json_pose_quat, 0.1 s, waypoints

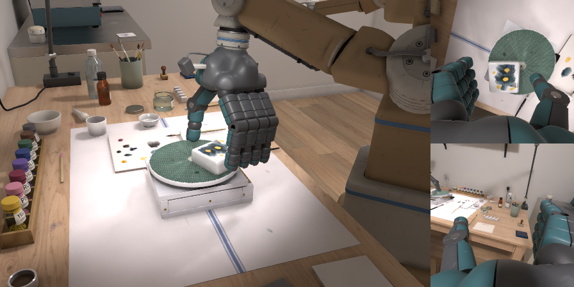R 591 -351 223, 55 83 -7, 83 -54 13, 156, tips 0 -96 181, 43 93 184, 14 93 184, -14 93 184, -43 93 184. L 344 433 124, 2 19 -98, 94 -34 -4, 128, tips 0 80 181, 43 -74 184, 14 -74 184, -14 -74 184, -43 -74 184. Camera 44 1048 460, 40 -80 -45, -89 -45 1
{"right": {"position": [0.591, -0.351, 0.223], "rotation": [0.284, -0.622, -0.386, -0.620], "gripper": 0.156, "thumb": [0.000, -0.096, 0.181], "index": [0.043, 0.093, 0.184], "middle": [0.014, 0.093, 0.184], "ring": [-0.014, 0.093, 0.184], "little": [-0.043, 0.093, 0.184]}, "left": {"position": [0.344, 0.433, 0.124], "rotation": [0.070, -0.815, -0.572, -0.064], "gripper": 0.128, "thumb": [0.000, 0.080, 0.181], "index": [0.043, -0.074, 0.184], "middle": [0.014, -0.074, 0.184], "ring": [-0.014, -0.074, 0.184], "little": [-0.043, -0.074, 0.184]}}

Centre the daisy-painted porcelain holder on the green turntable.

{"right": {"rotation": [0.283, -0.621, -0.386, -0.620]}, "left": {"position": [0.344, 0.434, 0.119], "rotation": [0.076, -0.814, -0.571, -0.069], "gripper": 0.115, "thumb": [0.000, 0.073, 0.181], "index": [0.043, -0.066, 0.184], "middle": [0.014, -0.066, 0.184], "ring": [-0.014, -0.066, 0.184], "little": [-0.043, -0.066, 0.184]}}
